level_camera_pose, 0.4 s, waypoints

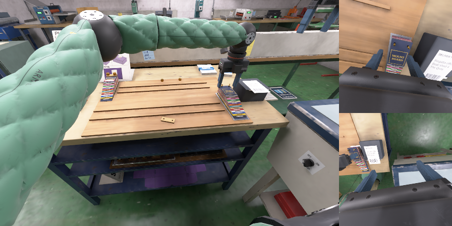R 561 92 607, 0 100 0, 97 0 24, 110. L 277 317 578, 0 100 0, 100 0 8, 66. Camera 401, 0 65 76, 100 1 0
R640523402500600500597500524110 L569579394500600500600500508066

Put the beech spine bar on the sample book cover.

L535577374500600500600500491066
